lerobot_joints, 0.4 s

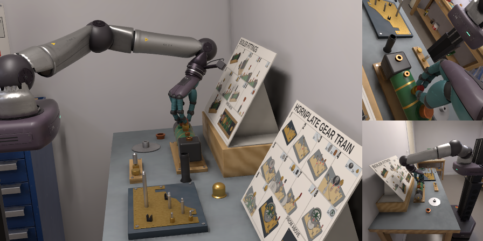R joints -51 80 -68 54 48 110 145, 538 201 135, 0 0 -100, -82 -58 0, 10, tips 15 36 124, 24 59 125, 6 61 126, -10 43 56, -22 42 51. Torso joints 814. Base. Camera 416 -1392 584, 6 96 -27, 99 -8 -6
{"j1.pos": -51.4, "j2.pos": 79.9, "j3.pos": -68.3, "j4.pos": 53.9, "j5.pos": 47.7, "j6.pos": 109.6, "j7.pos": 144.6, "grip.pos": 10, "thumb_x.pos": 14.5, "thumb_y.pos": 35.5, "thumb_z.pos": 123.7, "index_x.pos": 23.8, "index_y.pos": 58.7, "index_z.pos": 124.5, "middle_x.pos": 6.4, "middle_y.pos": 61.4, "middle_z.pos": 125.6, "ring_x.pos": -10.0, "ring_y.pos": 42.9, "ring_z.pos": 56.1, "little_x.pos": -21.8, "little_y.pos": 41.6, "little_z.pos": 50.8, "t1.pos": 813.8, "forward.pos": 0.0, "left.pos": 0.0, "turn_left.pos": 0.0}

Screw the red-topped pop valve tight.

{"j1.pos": -51.5, "j2.pos": 79.9, "j3.pos": -68.2, "j4.pos": 53.9, "j5.pos": 47.7, "j6.pos": 109.7, "j7.pos": 144.7, "grip.pos": 15, "thumb_x.pos": 14.8, "thumb_y.pos": 32.2, "thumb_z.pos": 123.6, "index_x.pos": 24.1, "index_y.pos": 61.1, "index_z.pos": 124.9, "middle_x.pos": 6.3, "middle_y.pos": 64.4, "middle_z.pos": 125.5, "ring_x.pos": -10.2, "ring_y.pos": 42.3, "ring_z.pos": 55.8, "little_x.pos": -21.4, "little_y.pos": 41.7, "little_z.pos": 50.7, "t1.pos": 813.8, "forward.pos": 0.0, "left.pos": 0.0, "turn_left.pos": 0.0}
